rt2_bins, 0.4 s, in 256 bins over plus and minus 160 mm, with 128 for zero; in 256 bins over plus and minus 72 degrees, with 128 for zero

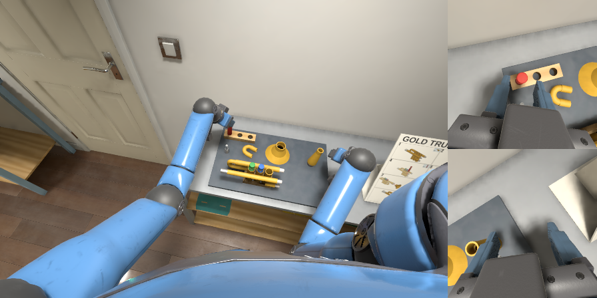R 413 -532 129, 42 -40 -82, -69 -72 0, 80. L 665 -120 147, 40 -41 -82, -71 -70 0, 41. Base. Camera 99 -12 831, 53 -9 -84, -16 -99 0

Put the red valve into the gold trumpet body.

0 128 128 128 128 128 128 38 130 125 124 128 128 128 145 128 128 128
